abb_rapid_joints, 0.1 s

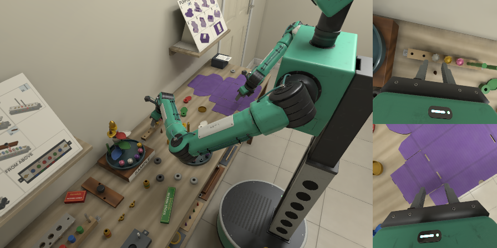R joints 54 71 -106 130 18 -69 -71, 383 -355 81, 38 -18 -91, -43 -90 0, 50. L joints 51 21 -68 74 34 -70 -128, 725 116 82, 42 1 -91, 0 -100 -1, 36. Torso joints 783. Base. Camera 73 889 975, 37 -64 -67, -87 -50 0
T_ROB_R: MoveAbsJ [54.0,70.6,-105.7,130.0,17.9,-69.3,-71.3], vmax, fine, tool0;
T_ROB_R: g_MoveTo 49.9;
T_ROB_L: MoveAbsJ [51.3,21.0,-67.6,74.1,34.4,-69.5,-128.4], vmax, fine, tool0;
T_ROB_L: g_MoveTo 35.7;
Set_torso [783.3];
Set_base [0.0,0.0,0.0];

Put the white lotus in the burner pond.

T_ROB_L: MoveAbsJ [51.5,20.2,-67.7,72.9,34.2,-69.0,-128.5], vmax, fine, tool0;
Set_base [0.0,0.1,0.0];
